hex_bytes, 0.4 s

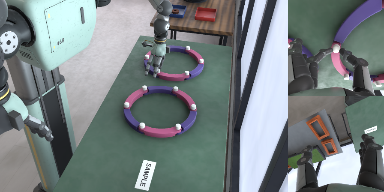R -266 495 428, 0 100 0, 52 0 85, 126, tips 0 -75 145, 23 74 147, 0 74 147, -23 74 147. L 79 883 1337, -3 100 -7, 48 8 87, 16, tips 0 18 144, 23 -89 139, 0 -15 146, -23 -88 140. Base. Camera 934, 0 62 78, 100 -1 0

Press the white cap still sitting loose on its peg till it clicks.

8008008008008008000008008008008008008008008008008008008007AB81F71A7EA806770D0A8008438028007DD7F38007B48018007DF7EC800800800
